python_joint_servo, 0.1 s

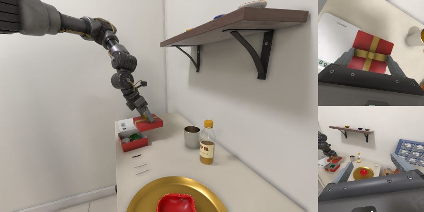R joints 44 35 -46 142 -32 -35 -122, 441 -9 416, 48 87 -7, 84 -43 33, 110. L joints 72 96 -113 122 -46 -46 -14, 275 626 109, 23 41 -88, 87 -49 0, 91. Torso joints 829. Camera 652 75 365, -46 84 -30, 88 47 -5
right.servo_j([0.771, 0.617, -0.802, 2.477, -0.564, -0.610, -2.122])
right.gripper.move(0.110)
left.servo_j([1.264, 1.681, -1.968, 2.124, -0.809, -0.800, -0.248])
left.gripper.move(0.091)
torso.move(0.829)

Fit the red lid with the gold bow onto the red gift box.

right.servo_j([0.772, 0.617, -0.802, 2.479, -0.564, -0.611, -2.121])
left.servo_j([1.256, 1.667, -1.965, 2.148, -0.842, -0.820, -0.189])
left.gripper.move(0.086)
